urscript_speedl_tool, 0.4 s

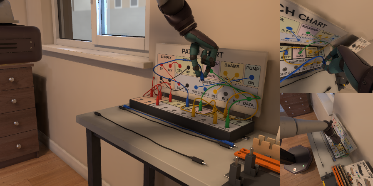R 198 143 824, -3 99 -12, 100 4 5, 0, tips 15 36 125, 16 58 126, 6 44 66, -10 42 59, -22 41 53. Base. Camera 332, 0 25 97, 100 -1 0

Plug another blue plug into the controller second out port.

speedl(in_tool([0.048, -0.029, -0.008, 0.01, 0.34, 0.63]), a=5)
rq_move(255)
set_thumb([0.000, 0.000, 0.000])
set_index([0.000, 0.000, 0.000])
set_middle([0.000, 0.000, 0.000])
set_ring([0.000, 0.000, 0.000])
set_little([0.000, 0.000, 0.000])
set_base([0.000, 0.000, 0.000])
